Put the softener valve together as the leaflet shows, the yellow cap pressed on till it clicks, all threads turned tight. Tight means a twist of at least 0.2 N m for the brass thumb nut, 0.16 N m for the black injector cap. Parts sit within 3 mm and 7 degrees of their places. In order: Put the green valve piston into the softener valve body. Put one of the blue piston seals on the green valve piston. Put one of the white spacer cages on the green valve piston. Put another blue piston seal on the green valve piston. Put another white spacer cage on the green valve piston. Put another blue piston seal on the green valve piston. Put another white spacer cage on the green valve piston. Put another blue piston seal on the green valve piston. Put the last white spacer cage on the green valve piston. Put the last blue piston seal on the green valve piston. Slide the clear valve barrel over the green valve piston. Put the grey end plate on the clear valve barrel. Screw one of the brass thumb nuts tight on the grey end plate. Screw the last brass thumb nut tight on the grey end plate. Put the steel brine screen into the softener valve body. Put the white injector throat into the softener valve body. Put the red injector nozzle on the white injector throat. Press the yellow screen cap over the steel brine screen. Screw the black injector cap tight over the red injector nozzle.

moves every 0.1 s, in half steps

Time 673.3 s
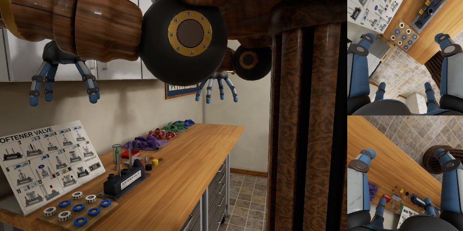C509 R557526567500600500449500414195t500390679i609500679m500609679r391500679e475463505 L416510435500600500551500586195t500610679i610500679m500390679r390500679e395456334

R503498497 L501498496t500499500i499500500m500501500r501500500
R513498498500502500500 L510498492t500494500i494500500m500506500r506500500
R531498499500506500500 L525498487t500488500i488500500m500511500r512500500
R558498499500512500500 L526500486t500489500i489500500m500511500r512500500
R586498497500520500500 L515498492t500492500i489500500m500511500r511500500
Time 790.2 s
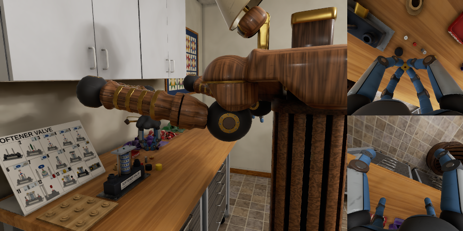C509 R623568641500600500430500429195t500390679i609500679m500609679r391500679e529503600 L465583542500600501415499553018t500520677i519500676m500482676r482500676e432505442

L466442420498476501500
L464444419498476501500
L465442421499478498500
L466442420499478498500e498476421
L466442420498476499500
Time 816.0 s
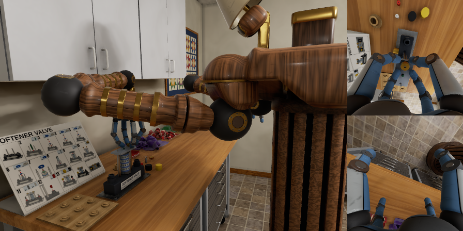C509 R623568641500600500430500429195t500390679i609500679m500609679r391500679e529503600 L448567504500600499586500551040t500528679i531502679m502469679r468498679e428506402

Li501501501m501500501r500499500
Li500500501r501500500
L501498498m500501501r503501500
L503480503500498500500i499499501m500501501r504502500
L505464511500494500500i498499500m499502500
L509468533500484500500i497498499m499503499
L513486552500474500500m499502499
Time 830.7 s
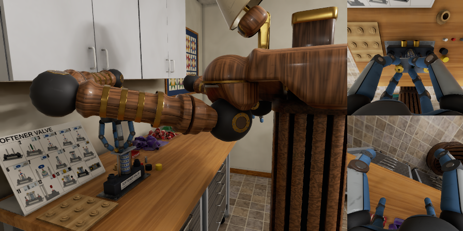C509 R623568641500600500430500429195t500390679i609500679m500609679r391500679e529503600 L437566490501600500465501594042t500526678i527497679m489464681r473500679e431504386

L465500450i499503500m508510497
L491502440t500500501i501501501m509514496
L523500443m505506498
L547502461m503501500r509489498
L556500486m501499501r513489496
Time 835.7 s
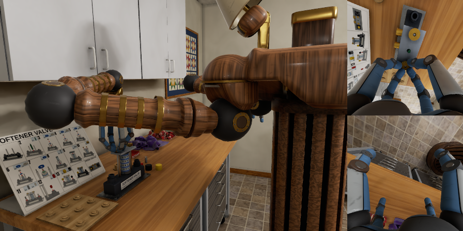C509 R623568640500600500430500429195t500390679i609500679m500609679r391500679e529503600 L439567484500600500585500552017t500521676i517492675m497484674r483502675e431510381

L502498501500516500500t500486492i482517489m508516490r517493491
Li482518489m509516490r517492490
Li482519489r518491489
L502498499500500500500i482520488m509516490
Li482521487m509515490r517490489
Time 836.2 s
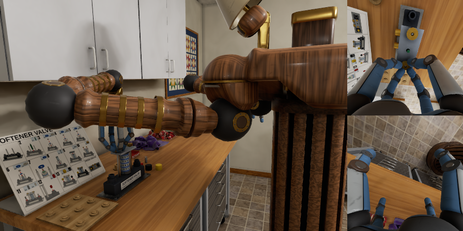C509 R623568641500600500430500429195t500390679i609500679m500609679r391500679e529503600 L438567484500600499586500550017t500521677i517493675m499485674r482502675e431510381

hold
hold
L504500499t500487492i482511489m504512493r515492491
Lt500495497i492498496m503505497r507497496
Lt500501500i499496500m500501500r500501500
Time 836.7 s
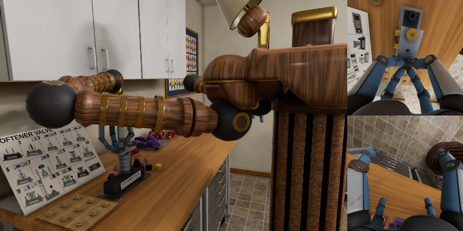C509 R623568641500600500430500429195t500390679i609500679m500609679r391500679e529503600 L439567484500600499586500550017t500521676i518502675m499484674r481500676e431510381

Lt500502501i500496501m500500499r500501500
Lt500503500i501496500m500500499r499501499
Lt500503500i501496499m501499499r499500499
Li501496499m501499500r498500500
Lt500501500i501495499m501499500
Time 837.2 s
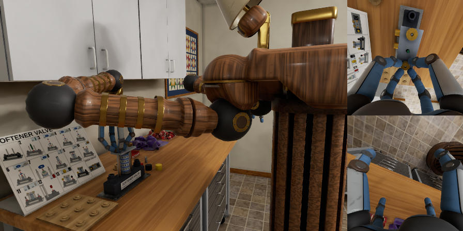C509 R623568641500600500430500429195t500390679i609500679m500609679r391500679e529503600 L439567484500600499587500550024t500525677i521496675m499481674r479501675e431510381

hold
Li500499500
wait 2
L502480499502500499500
L502462499
L503456497i502502501m500497501r498499500
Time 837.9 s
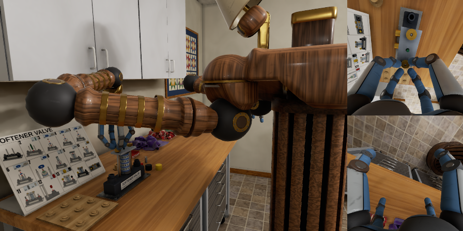C509 R623568641500600500430500429195t500390679i609500679m500609679r391500679e529503600 L439563484501600500587499550024t500525677i521494675m499481674r478501676e431508381

L501458498t500502501i505504502m500494503r496499502
L502474499t500503502i506505503m500493504r495499503
Lt500503501i505504502m500494503r495499502
Lt500502501i504502502m501496502
Lm501497501
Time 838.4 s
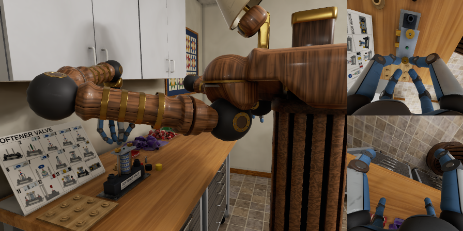C509 R623568641500600500430500429195t500390679i609500679m500609679r391500679e529503600 L439558485501600500587499550035t500528678i528499678m500473678r472500678e432505382

Lt500501501r499500501
Li501501500
Lt500505502i506501502m500495502r493500503
Lt500523506i533501508m500476506r467500508
Lt500546507i577500502m500448507r423500501
Lt500563500i595500485m500434500r405500484
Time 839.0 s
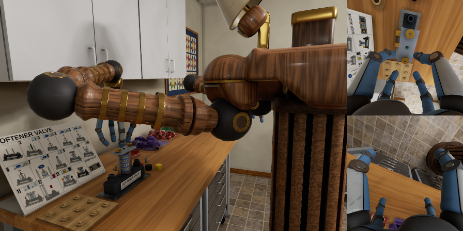C509 R623568641500600500430500429195t500390679i609500679m500609679r391500679e529503600 L439558485501600500587499550086t500554685i564500687m500447685r436500687e432505382

Lt500554495i581500471m500443494r419500471
Lt500533493r454500475
Lt500515495r480500485
Li507500494r493500494
Lt500502499
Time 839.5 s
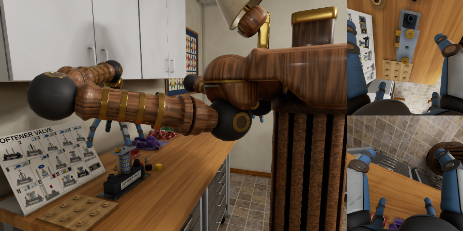C509 R623568641500600500430500429195t500390679i609500679m500609679r391500679e529503600 L439558485501600500587499550195t500609679i644500659m500391680r356500659e432505382

hold
L503498503500496500500t500491500m500505499
L506498515500488500500t500486500m500511499
L509500531500480500500t500488500m500511500
L513500546500470500500t500492500m500511500
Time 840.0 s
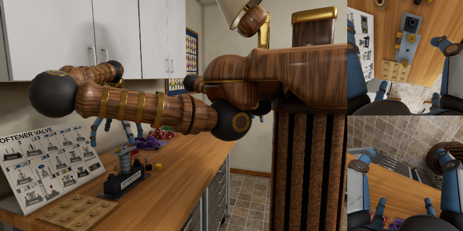C509 R623568641500600500430500429195t500390679i609500679m500609679r391500679e529503600 L440558488501600500582499557176t500597679i645500658m500401679r354500657e431504386

L516500554500464500500t500495500m500512500
L516500556501464502500t500496500m500511500
L516500556501464502500t500495500m500511500
L516500556502462499500t500493500m500512500
L516500556502464499500t500492500m500512500
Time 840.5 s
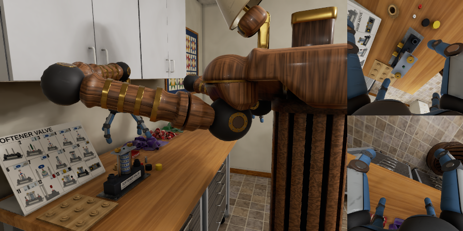C509 R623568641500600500430500429195t500390679i609500679m500609679r391500679e529503600 L444558504501600499557500582150t500588679i645500658m500418679r354500657e430498402

L516500554502464501500t500492500m500512500
L516500554502464501500t500492500m500512500
L516500554500464500500t500492500m500512500
L516502556500464500500t500492500m500512500
L516502556502464501500t500492500m500512500
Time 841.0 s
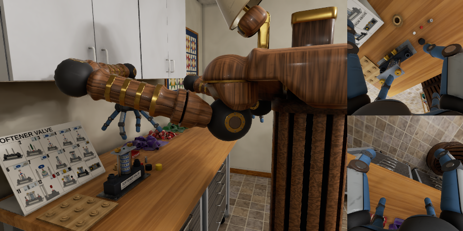C509 R623568641500600500430500429195t500390679i609500679m500609679r391500679e529503600 L448559520501600499525501597119t500575679i645500658m500437679r354500657e431494418

L516504554502464501500t500491500m500512500
L516508554502464501500t500488500m500512500
L514520554502464499500t500488500m500513500
L514534556502464499500t500488500m500513500
L516550554501462502500t500488500m500513500
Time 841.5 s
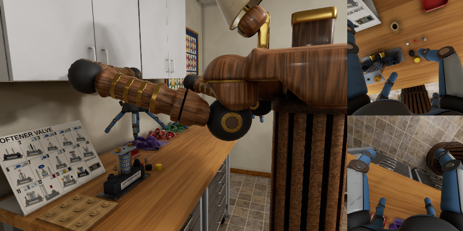C509 R623568641500600500430500429195t500390679i609500679m500609679r391500679e529503600 L452564537501600500489500599083t500558679i645500658m500455679r354500657e433494434

L516564556501462502500t500487500m500513500
L516572556502464501500t500487500m500513500
L516574554502464501500t500487500m500513500
L516572554502464501500t500487500m500507500
L516572554502464499500t500487500m500506499
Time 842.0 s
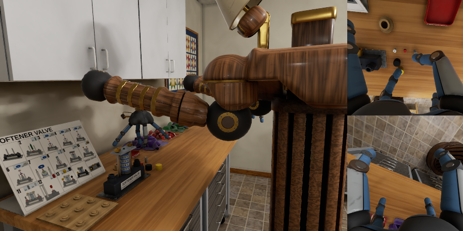C509 R623568641500600500430500429195t500390679i609500679m500609679r391500679e529503600 L456583553500600499455501589044t500537679i645500658m500474680r354500657e436502451

L514564548502468499500t500487499
L510550535502476501500t500498499m500506498
L508528521502486501500t500494496i496500504m500514494r504500504
L504510505t500496500i501500500m499500500r499500500
L501500498t500494498i499500501m500505497r502500502
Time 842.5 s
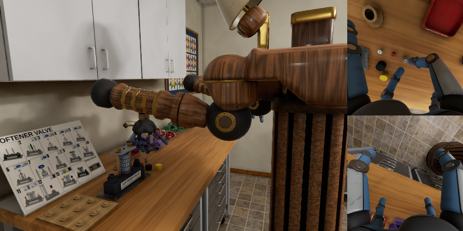C509 R623568641500600500430500429195t500390679i609500679m500609679r391500679e529503600 L458595562500600499438501579021t500524677i645500659m500484676r355500659e438508460

Lt500490496i497500503m500512493r504500503
Lt500500501i502500498m500495502r499500499
L501506498t500501501i502500498m500499501r497500497
L501522498t500505504i504500497m500489506r494500494
L501532498t500497502m500499503
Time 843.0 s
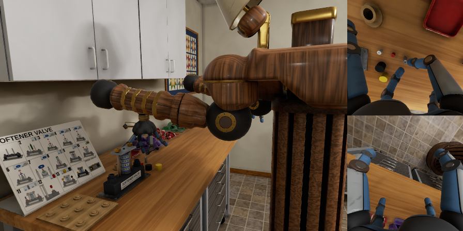C509 R623568641500600500430500429195t500390679i609500679m500609679r391500679e529503600 L458597562500600500438500579019t500522677i645500658m500483676r359500662e438510460

L501534498t500492501e500528506
L501526496t500495500m500504500e499524504
L501512496t500496500m500505500e499518504
Lt500498499i500500499m500504498r495500496
Lt500494497i498500502m500508496r498500498
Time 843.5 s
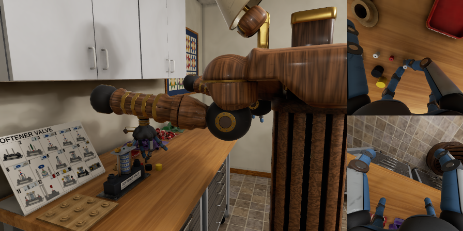C509 R623568641500600500430500429195t500390679i609500679m500609679r391500679e529503600 L458603562500600500438500579012t500516679i645500659m500484679r360500662e438514460

Lt500492495i494500505m500511493r503500502
Lt500493496i492500506m500510494r507500506
Li491500507r506500505
L498486494i492500506r504500503
L494466487i492500505r504500503
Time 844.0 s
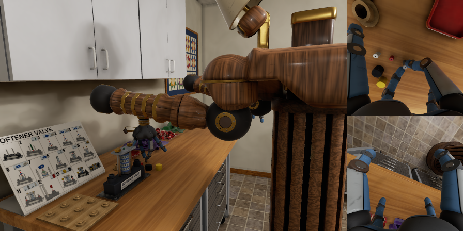C509 R623568641500600500430500429195t500390679i609500679m500609679r391500679e529503600 L458603562500600500438500579009t500514678i635500667m500485678r367500668e438513460

L482452468i496500503
L465444444i497500502r502500501
L454442426500502500500i496500502
L451442416i499500500
L455442415500502500500i499500501r503500502
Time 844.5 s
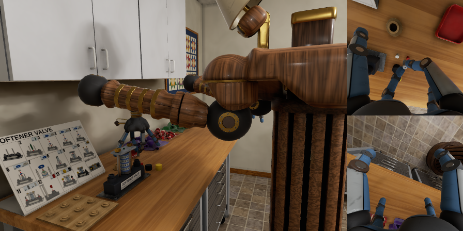C509 R623568641500600500430500429195t500390679i609500679m500609679r391500679e529503600 L448588546500600501439499579009t500514678i626500673m500485678r371500671e433504443

L458442414i496500502r505500503
L464442413499502498500i496500502r504500502
L468440411498504499500i499500500
L470440411i498500501r502500501
L474440410498502499500i497500502r504500502
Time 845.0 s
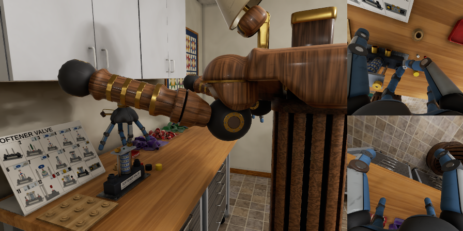C509 R623568641500600500430500429195t500390679i609500679m500609679r391500679e529503600 L439574526499600501441499581009t500514678i624500674m500485678r376500673e431494418

L477442407499502498500
L481442406500502500500
L485442404498502501500i500500499m499509495r503500501
L491442405498502499500
L495454404499504498500
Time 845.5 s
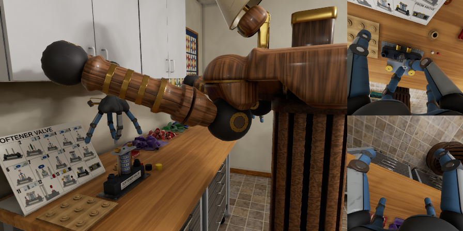C509 R623568641500600500430500429195t500390679i609500679m500609679r391500679e529503600 L433558500499600501443499582009t500514678i620500676m500485678r381500676e435486393

L499474402i496500501r503500501
L501508410498502499500
L502550429e505536444
L502582449
L502600464
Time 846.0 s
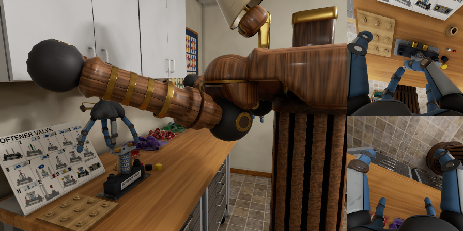C509 R623568640500600500430500429195t500390679i609500679m500609679r391500679e529503600 L433563477500600501445500583009t500514678i616500676m500485678r384500677e439491372

L503592474500502500500
L505570482
L505540488
L503514495
L503502497
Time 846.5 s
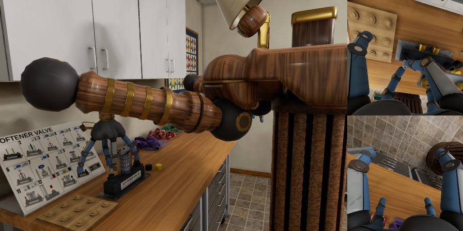C509 R623568641500600500430500429195t500390679i609500679m500609679r391500679e529503600 L434580473500600500445500584009t500514678i616500676m500485678r384500677e438499369

hold
hold
L499506498
L500512500
L500514500
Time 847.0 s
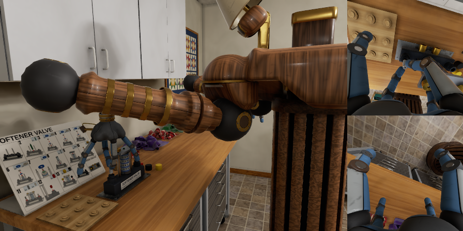C509 R623568641500600500430500429195t500390679i609500679m500609679r391500679e529503600 L434581473500600500445500584009t500514678i616500676m500485678r384500677e438500369

L501512498
hold
hold
hold
L502508499
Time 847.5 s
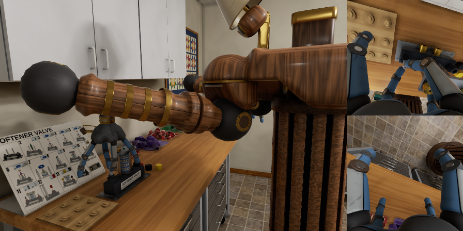C509 R623568641500600500430500429195t500390679i609500679m500609679r391500679e529503600 L434583473500600500445500584009t500514678i616500676m500485678r384500677e437501369

L502518499
L501522498
L499520498t500495497i499500501m500507497
L501512498500498500500t500498499i500500501m500502499
Lt500501500i500500499m500499500
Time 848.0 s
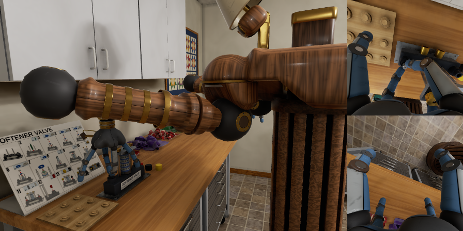C509 R623568641500600500430500429195t500390679i609500679m500609679r391500679e529503600 L433588473500600500445500583010t500514678i616500677m500485678r384500677e437503369

L502498499t500501500i500500499
Lt500502500m500499500
Lt500502500i501500500m500498500
Lt500504500i502500499m500496500r498500499
Li510500496m500497500r490500495
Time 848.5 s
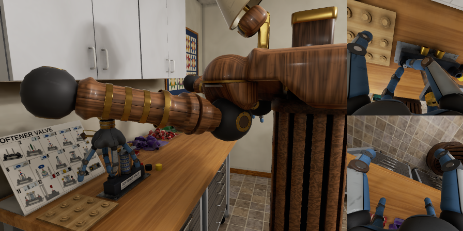C509 R623568641500600500430500429195t500390679i609500679m500609679r391500679e529503600 L433588473500600500445500583016t500518678i617500676m500482678r384500677e437503370

Lt500503500i519500490m500497500r481500489
L501496498i517500490m500498501r480500488
L501478498t500502501i516500489r482500488
L501456498i512500491r489500492
L502430499i509500493r493500494
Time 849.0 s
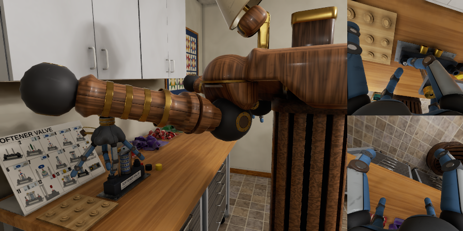C509 R623568641500600500430500429195t500390679i609500679m500609679r391500679e529503600 L433583473500600500445500583023t500522679i641500662m500479679r358500661e437500369

L504410505t500501500m500499500
L509406522i502500498r497500497
L513414544
L516438568i501500499m500499500r499500499
L519462586
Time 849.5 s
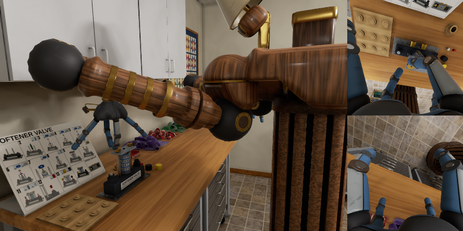C509 R623568640500600500430500429195t500390679i609500679m500609679r391500679e529503600 L436561483500600500445500583025t500523679i645500658m500478679r354500657e438488378

L522482596
L525492599
L524502597
L523512593e483516601
L521530588
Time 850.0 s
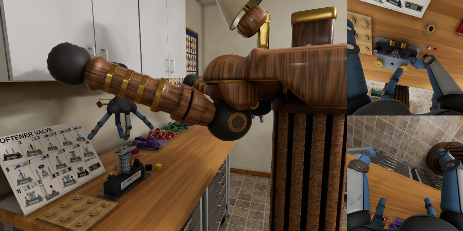C509 R623568641500600500430500429195t500390679i609500679m500609679r391500679e529503600 L442560510500600499444501583026t500523679i646500657m500477679r354500657e433487406

L520546582
L518564570
L515576558
L513584550
L511586547
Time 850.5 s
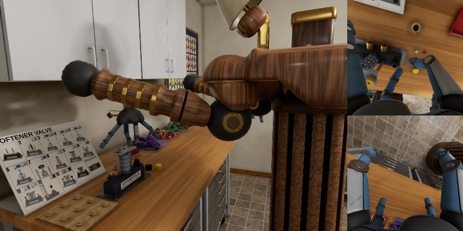C509 R623568641500600500430500429195t500390679i609500679m500609679r391500679e529503600 L446578529500600499445501583026t500523679i646500657m500477679r354500657e431497427

L511586547
L511584545
L510568535502502501500
L507546523
L504522507
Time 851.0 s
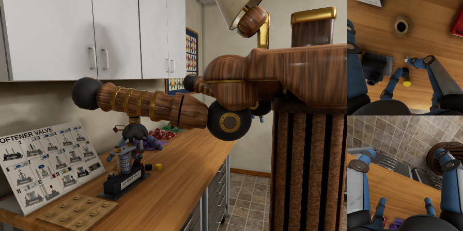C509 R623568641500600500430500429195t500390679i609500679m500609679r391500679e529503600 L449597540500600499445501584026t500523679i646500657m500477679r354500657e431508440

L501506498
hold
hold
L499514498
L501532498t500497500m500503500
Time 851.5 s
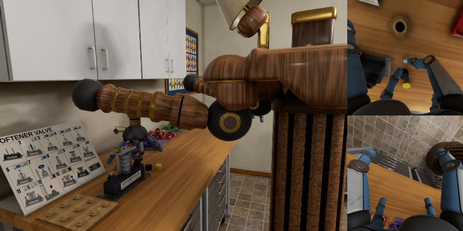C509 R623568641500600500430500429195t500390679i609500679m500609679r391500679e529503600 L449600541500600500445500584026t500523679i646500657m500477679r354500657e431509440

L501538498t500495500m500505500
L501534498t500495500m500505500
L501518498t500495500m500506500
L501504498t500499499m500502499
Lt500496498i497500502m500507497r502500502
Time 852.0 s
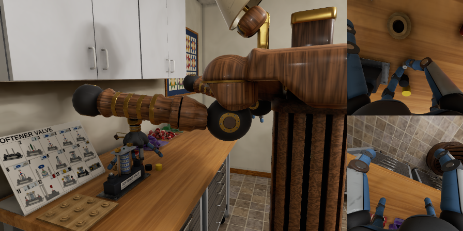C509 R623568641500600500430500429195t500390679i609500679m500609679r391500679e529503600 L449607541500600500445500584013t500516679i646500657m500483679r354500657e430513441

L501498496t500493496i493500506m500511494r506500505
Lt500491496i492500506m500512494r508500506
Li492500506r508500506
L501494498i492500506r508500506
L502478493i492500505r508500505
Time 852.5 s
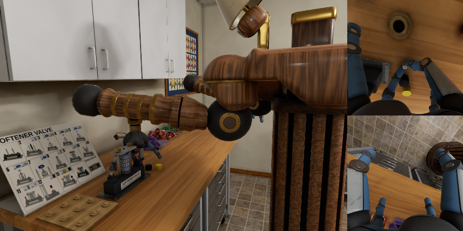C509 R623568641500600500430500429195t500390679i609500679m500609679r391500679e529503600 L449607541500600500445500584009t500514678i637500665m500486678r363500664e430513440

L502458485i492500505r508500505
L505434467i492500505r508500505
L508420450i492500505r507500504
L510420435i492500505r507500504
L514428425i491500504r507500504
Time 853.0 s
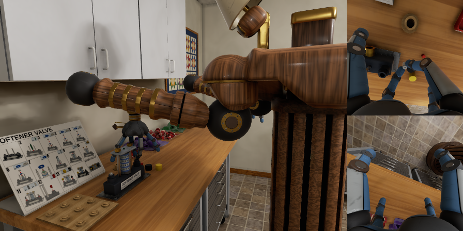C509 R623568641500600500430500429195t500390679i609500679m500609679r391500679e529503600 L450590531499600501445499584009t500514678i623500673m500486678r376500672e430502430

L513442423i493500504r506500503
L511460430i495500502r506500503
L510490447
L506514465e494518481
L503514482e494520495
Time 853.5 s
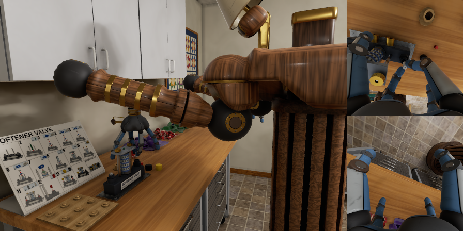C509 R623568641500600500430500429195t500390679i609500679m500609679r391500679e529503600 L453583516499600501445499584009t500514678i615500677m500486678r383500676e430496415

Le498508501
L501500498
hold
hold
L501498496
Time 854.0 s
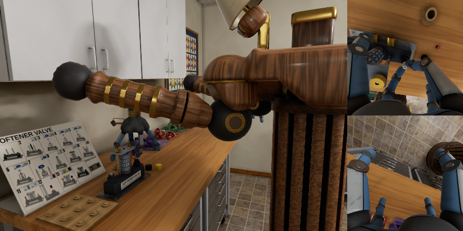C509 R623568641500600500430500429195t500390679i609500679m500609679r391500679e529503600 L453583515500600500445500584009t500514678i615500677m500486678r383500676e430497415

hold
L501500496
L501500496
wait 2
L501504498
L501512498
